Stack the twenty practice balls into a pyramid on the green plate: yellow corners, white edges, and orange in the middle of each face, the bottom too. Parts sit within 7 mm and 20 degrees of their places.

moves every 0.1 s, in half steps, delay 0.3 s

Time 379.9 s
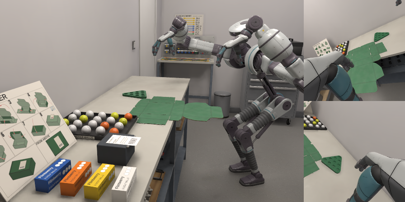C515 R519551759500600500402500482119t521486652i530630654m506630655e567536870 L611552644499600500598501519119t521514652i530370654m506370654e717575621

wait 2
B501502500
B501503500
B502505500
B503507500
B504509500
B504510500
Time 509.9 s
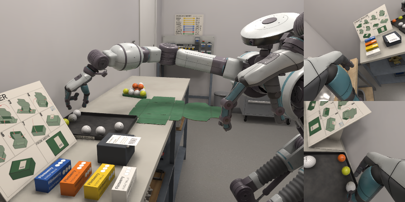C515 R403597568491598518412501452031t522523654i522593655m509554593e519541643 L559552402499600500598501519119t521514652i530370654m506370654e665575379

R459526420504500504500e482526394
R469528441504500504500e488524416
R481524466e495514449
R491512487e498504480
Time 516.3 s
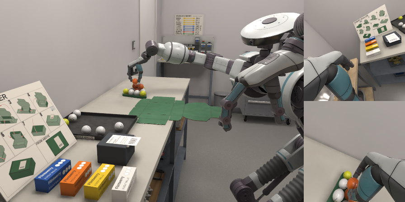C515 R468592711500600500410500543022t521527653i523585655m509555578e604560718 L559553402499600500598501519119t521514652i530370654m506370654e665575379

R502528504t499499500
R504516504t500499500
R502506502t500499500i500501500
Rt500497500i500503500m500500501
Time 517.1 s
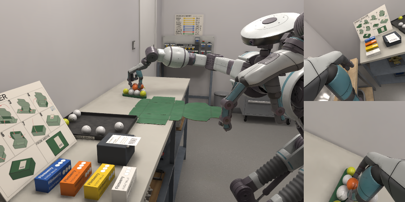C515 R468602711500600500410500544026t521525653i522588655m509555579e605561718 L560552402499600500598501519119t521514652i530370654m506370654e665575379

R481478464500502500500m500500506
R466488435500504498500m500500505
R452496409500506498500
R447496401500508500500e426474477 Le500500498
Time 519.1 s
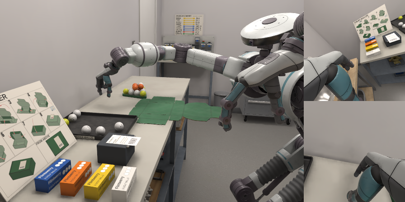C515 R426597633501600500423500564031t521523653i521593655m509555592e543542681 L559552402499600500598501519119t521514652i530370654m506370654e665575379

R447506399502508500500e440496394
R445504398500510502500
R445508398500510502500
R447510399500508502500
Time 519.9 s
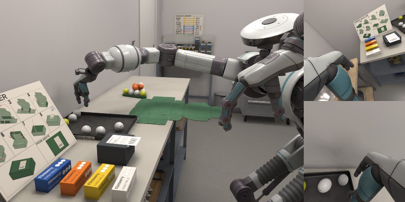C515 R404599592501600500432501574031t521523653i521593655m509555592e518542639 L559552402499600500598501519119t521514652i530370654m506370654e665575379

R488516479e493514467
R497506494
hold
hold
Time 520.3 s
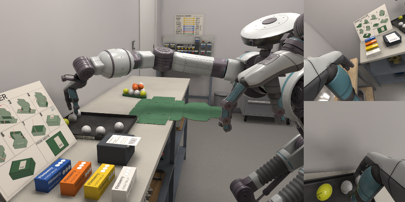C515 R397604577501600500437500578031t521523653i521593655m509555592e512545617 L559553401499600500598500519119t521514652i530370654m506370654e665575379

R498500500
hold
hold
R500522498
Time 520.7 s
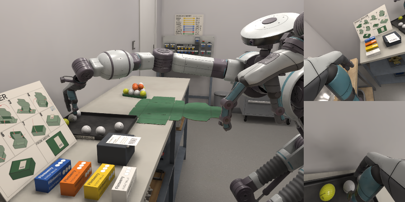C515 R396605576500600500438500578031t521523653i521593655m509555592e512546616 L560552402499600500598501519119t521514652i530370654m506370654e665575379

R502542498t500502500i500497500
R502546498t500506500i501493500
R500530500t500509500i501490500
R500512498t500511500i501493500
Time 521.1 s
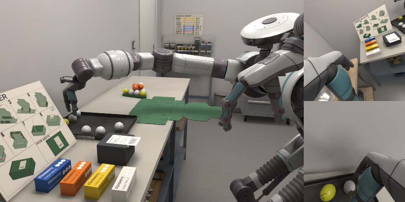C515 R396606576500600500438500578031t521523653i521593655m509555592e512546616 L560552402499600500598501519119t521514652i530370654m506370654e665575379

Rt500500499i500498500
R500502500t501503499i501494499
R500500500t501506498i502489497m500500496
R500488500t501511498i502487497
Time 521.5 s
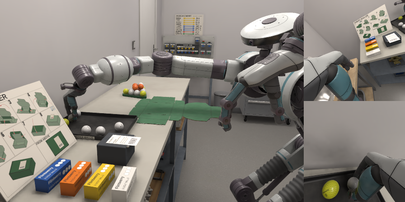C515 R396612576500600500438500578022t521529654i522587655m509555592e511550616 L559552402499600500598501519119t521514652i530370654m506370654e665575379

R502472504i501489498m500500496
R510450525500502500500t501512498m500500496e506470525
R522438548500504500500m500500496e513456551
R533440577500508500500m500500496
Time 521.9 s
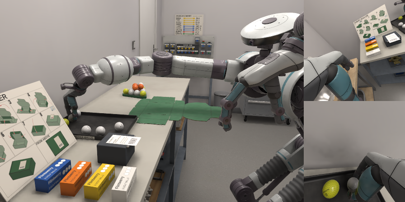C515 R396612575500600500438500578022t521527653i523585655m509555589e511550616 L559553402499600500598501519119t521514652i530370654m506370654e665575379

R541452594500510498500m500500496
R544466607500512498500
R544470607500512498500m500500496e537480598
R546476607500512498500e539480594
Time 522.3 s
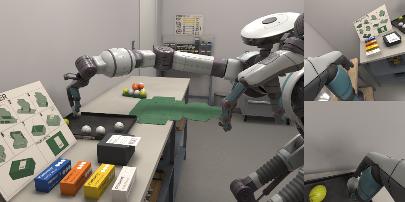C515 R400601584499600500440499580022t521528653i522585655m509555585e514542626 L559552401499600500598501519119t521514652i530370654m506370654e665575379

R548478607500510498500e542486592
R548482611500510498500e544492591
R548484611498512498500e546496587
R546486611498512498500m500501499e547498581
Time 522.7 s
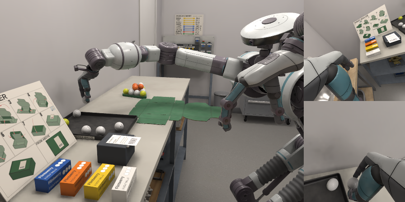C515 R409595605499600501446499584022t521528653i522585655m509555580e521538646 L559553402499600500598501519119t521514652i530370654m506370654e665575379

R548490611500512498500e551502579
R546488609500512498500e553502575
R548492609500512498500e554504571
R548490609500510498500e554504567
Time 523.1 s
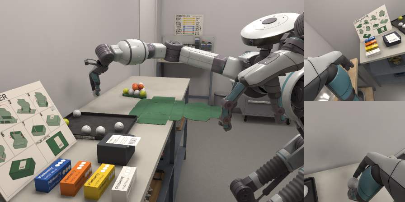C515 R419592627500600500453500588022t521528653i522585655m509555579e530538664 L560553402499600500598501519119t521514652i530370654m506370654e665575379

R548492611500510500500e554508565
R548496611500512500500e558512564
R546494611500512500500e557508558
R548498609500512498500
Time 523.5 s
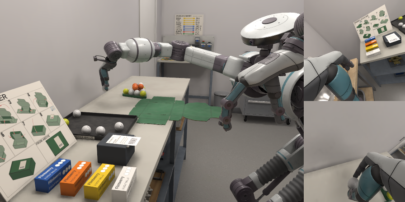C515 R428589649500600500460500592022t521528653i522585655m509556579e541538679 L559552402499600500598501519119t521514652i530370654m506370654e665575379

R546498609500512498500
R546498609502510500500
R548500609502510500500e558514546
R548502609500512498500e558514542
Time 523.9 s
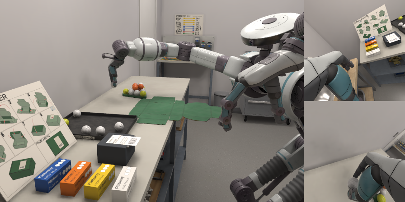C515 R438589671500600500467500595022t521528653i522585655m509556579e553541691 L559553402499600500598501519119t521514652i530370654m506370654e665575379

R546502609500512498500e555518537
R544506605500512500500e549516533
R541510596502512500500
R533512577502510500500
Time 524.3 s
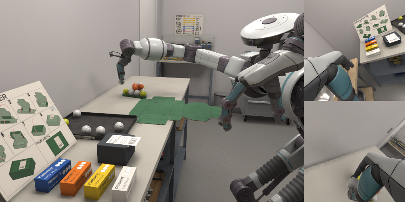C515 R448588693500600500475500597022t521528653i522585655m509556579e565544701 L559552402499600500598501519119t521514652i530370654m506370654e665575379

R525512555502508500500
R513510529
hold
hold
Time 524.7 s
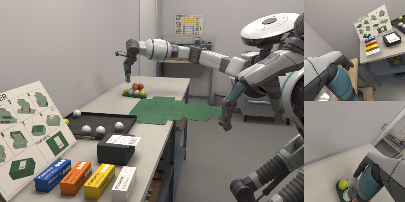C515 R456590712500600500482500598022t521528653i522585655m509556579e574548707 L560552402499600500598501519119t521514652i530370654m506370654e665575379

hold
hold
R496522500498502500500
R494544497t501508498i501492498
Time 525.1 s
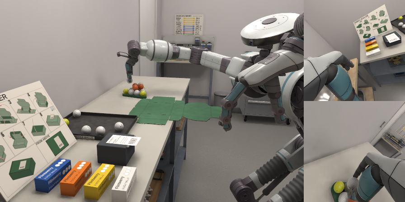C515 R458591716500600500484500599022t521528653i522585655m509556579e576549708 L559552402499600500598501519119t521514652i530370654m506370654e665575379

R496552498t500503500i500497500
R500542498t500499500i500501500
R504528500
R504516500t500499500i500501500
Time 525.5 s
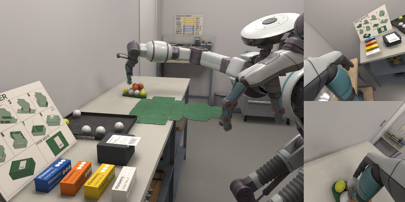C515 R457595716500600500485500599022t521528653i522585655m509556579e576550707 L560552402499600500598501519119t521514652i530370654m506370654e665575379

R502506500t500499500
Rt500497500i499503500
Rt500495500i499507499m500499504
Rt500496500i499507499m500500507
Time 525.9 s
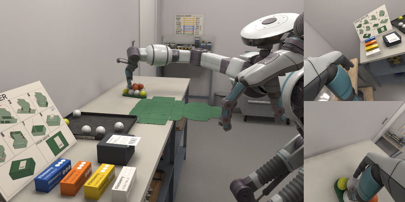C515 R458602716500600500485500599025t521527653i522587655m509556579e576551708 L559552402499600500598501519119t521514652i530370654m506370654e665575379

R500486500t500499500i499503500m500500507
R499470494m500500508
R495454469500496500500i500499500m500499506
R490450439500494500500m500499506e483476488
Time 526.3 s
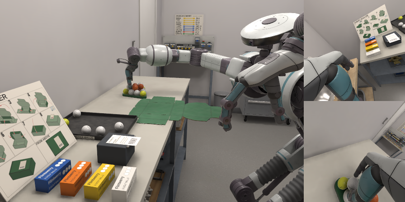C515 R458602716500600500485500599031t521523653i521593655m509555582e576551708 L559552402499600500598501519119t521514652i530370654m506370654e665575379

R483458408500490500500e470470481
R478470391500488498500
R477484381500486498500
R477490381500484500500
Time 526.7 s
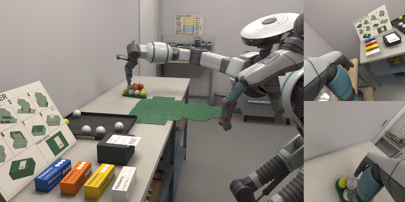C515 R457595710500600500483500599031t521523653i521593655m509554591e575549707 L559552402499600500598501519119t521514652i530370654m506370654e665575379

R479496382500484500500e460482472
R477498379498486500500e457480468
R477498379498486500500e453478463
R477502379498486498500
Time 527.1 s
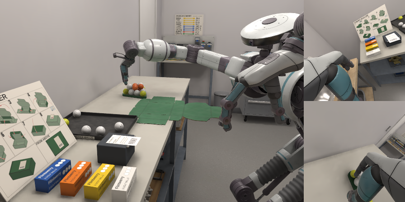C515 R452590687500600500474500596031t521523653i521593655m509554593e567545702 L559553401499600500598501519119t521514652i530370654m506370654e665575379

R477502379500484500500
R477506379500484500500
R479508380498484500500e448484451
R477506379498486500500e449482447
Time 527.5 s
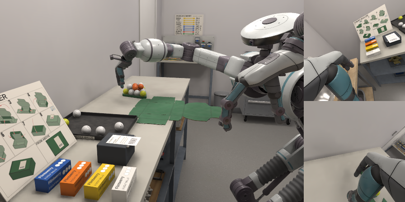C515 R448590663500600500464500593031t521523653i521593655m509554593e558541695 L559553402499600500598501519119t521514652i530370654m506370654e665575379

R477506379498486500500e447484443
R477510379500486500500e444490436
R477510381500484500500e446490435
R479510382500484500500e452494437
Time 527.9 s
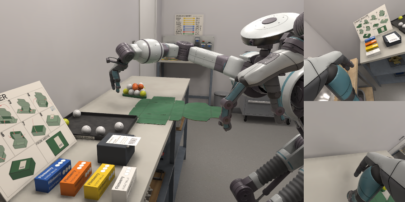C515 R443591639500600500454500589031t521523653i521593655m509554593e547539685 L559552402499600500598501519119t521514652i530370654m506370654e665575379

R479510382498484500500e452494433
R477512379498486500500e451498427
R477512379498486500500e453496423
R477512379500486502500e457498424
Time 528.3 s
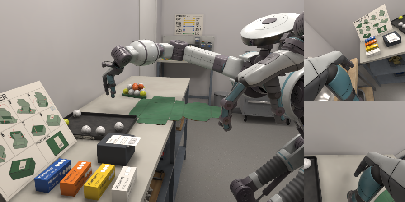C515 R438593615501600500445500584031t521523653i521593655m509554593e536537672 L559553402499600500598501519119t521514652i530370654m506370654e665575379

R479514382500484502500e457502420
R477512381500484502500e462500418
R479516382500486500500e464504414
R477514379498486502500e466506412
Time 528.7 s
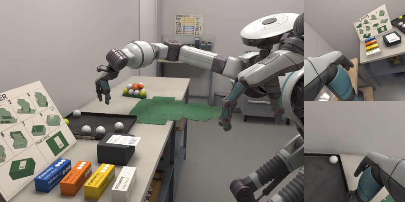C515 R434596591501600500437501578031t521523653i521593655m509554593e526536656 L559553402499600500598500519119t521514652i530370654m506370654e665575379

R477516379498484502500e468510411
R477516383500484502500e472510409
R478516387500484502500e474512409
R482518394500486500500e482514414
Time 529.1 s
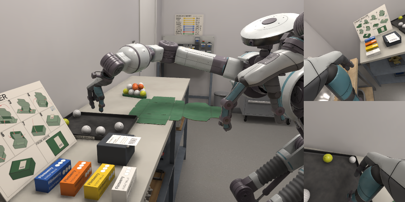C515 R429598566501600500429501571031t521523653i521593655m509554593e518537638 L559552402499600500598501519119t521514652i530370654m506370654e665575379

R486516414498486502500e486514434
R488512439498488502500e492508455
R493510471
R499504490
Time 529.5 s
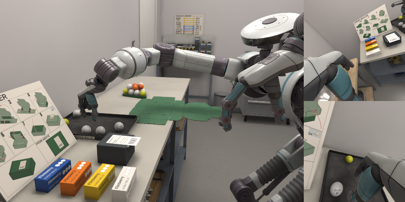C515 R425602543501600500422501563031t521523653i521593655m509554593e513539620 L559553402499600500598501519119t521514652i530370654m506370654e665575379

R500498500500500502500
hold
hold
hold
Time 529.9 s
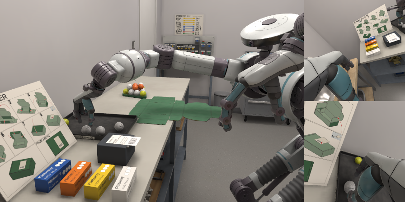C515 R423604535501600500419501559031t521523653i521593655m509554593e512540613 L559553401499600500598501519119t521514652i530370654m506370654e665575379

R502526502
R504548502t500502500i500498500
R504552502t500505500i501495500
R500530500t500509500i501491500
